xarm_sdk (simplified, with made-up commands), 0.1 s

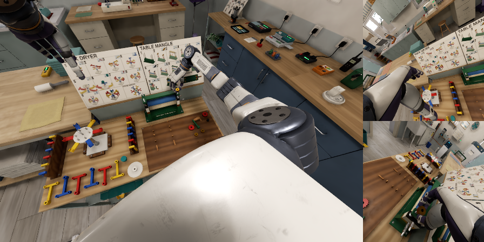R 588 -397 231, -1 0 -100, 21 98 0, 17, tips 15 29 124, 24 61 125, 7 61 125, -10 43 56, -22 42 51. L 563 -5 568, 0 0 -100, -100 0 0, 96, tips 15 12 123, 21 -106 124, 4 -106 125, -13 -107 122, -28 -104 102. Base. Head -39 57. Camera 104 -44 782, 42 -34 -84, -63 -78 0
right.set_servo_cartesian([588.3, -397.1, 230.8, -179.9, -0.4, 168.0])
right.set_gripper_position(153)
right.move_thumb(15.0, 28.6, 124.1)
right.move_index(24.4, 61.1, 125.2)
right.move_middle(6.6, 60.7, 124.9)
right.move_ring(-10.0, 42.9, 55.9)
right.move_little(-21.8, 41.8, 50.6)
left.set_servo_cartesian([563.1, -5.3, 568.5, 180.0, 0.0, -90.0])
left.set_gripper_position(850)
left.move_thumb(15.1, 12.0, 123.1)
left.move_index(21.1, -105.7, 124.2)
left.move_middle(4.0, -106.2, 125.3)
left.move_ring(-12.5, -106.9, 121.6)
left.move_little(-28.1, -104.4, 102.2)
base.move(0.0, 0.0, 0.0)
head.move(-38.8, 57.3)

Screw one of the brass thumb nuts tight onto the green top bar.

right.set_servo_cartesian([588.6, -397.0, 229.1, -179.9, -0.4, 168.0])
right.set_gripper_position(20)
right.move_thumb(16.1, 41.8, 120.8)
right.move_index(22.4, 54.1, 123.2)
right.move_middle(6.3, 56.0, 122.9)
right.move_ring(-10.1, 43.2, 55.9)
right.move_little(-21.1, 41.0, 51.3)
left.set_servo_cartesian([563.1, -5.5, 568.3, 180.0, 0.0, -90.0])
base.move(0.0, -0.2, 0.0)
head.move(-38.8, 57.2)
